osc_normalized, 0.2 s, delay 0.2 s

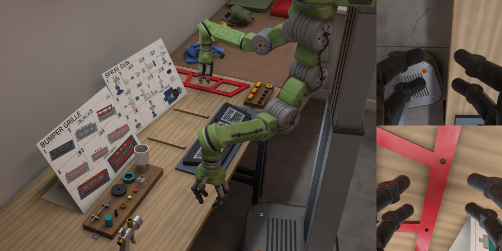R 482 -399 74, -1 1 -100, 2 100 1, 60, tips 18 -38 146, 18 38 146, -18 38 147, -18 -39 146. L 346 481 117, 0 0 -100, 96 -27 0, 29, tips 18 23 146, 18 -23 146, -18 -23 146, -18 23 146. Base. Camera 225 1590 1209, 14 -80 -58, -99 -17 0

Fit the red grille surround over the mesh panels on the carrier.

[0.046, -0.125, -0.097, 0.001, 0.012, -0.122, 0.05, 0.000, 0.000, 0.000, 0.000, 0.000, 0.000, 0.000, 0.000, 0.000, 0.000, 0.000, 0.000, 0.001, -0.003, 0.001, 0.000, 0.000, 0.000, 0.53, 0.000, 0.000, 0.000, 0.000, 0.000, 0.000, 0.000, 0.000, 0.000, 0.000, 0.000, 0.000, 0.000, 0.000, 0.000]
